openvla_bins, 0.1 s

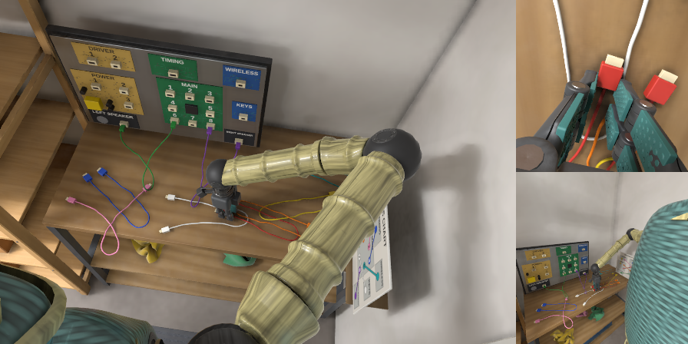R -102 132 1283, 1 54 84, 33 -79 51, 21. Camera 1954, 8 -52 -85

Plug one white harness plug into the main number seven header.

128 128 128 128 128 128 0
